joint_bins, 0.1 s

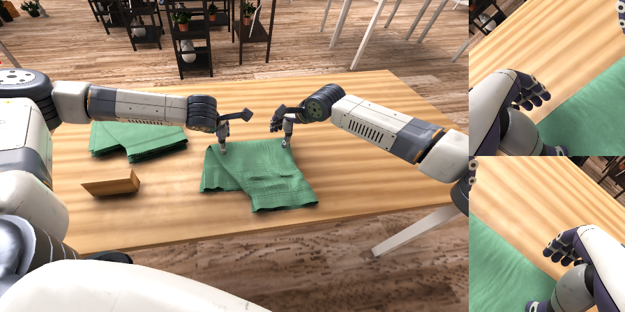R joints 83 12 -94 70 78 -47 25, 640 76 51, -9 8 -99, 77 64 -2, 64, tips 15 8 125, 21 86 126, 4 87 125, -12 88 121, -27 89 109. L joints 87 57 -103 116 44 -68 94, 550 235 49, 2 -13 -99, -94 -33 2, 64, tips 15 -7 124, 21 -87 125, 4 -86 125, -12 -87 121, -28 -89 109. Torso joints 635. Base. Head 22 50. Camera 121 29 542, 60 24 -77, 37 -93 0

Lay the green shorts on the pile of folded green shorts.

127 128 127 128 127 129 129 170 128 128 128 128 128 128 128 128 128 128 128 128 128 128 128 126 128 128 127 126 129 129 172 128 128 128 128 128 128 128 128 128 128 128 128 128 128 128 128 128 128 128 128 128
